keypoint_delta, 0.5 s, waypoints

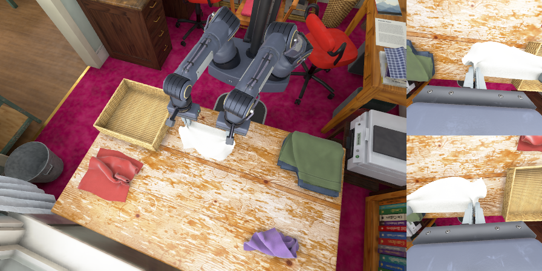R -92 714 385, 3 100 0, -95 3 32, 4. L 76 719 327, -3 100 1, -95 -4 32, 4. Base. Camera 1837, -4 91 41, 100 4 0

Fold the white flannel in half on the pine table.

R500500500495500501503500498 L499500500506500499497499502 B500499500
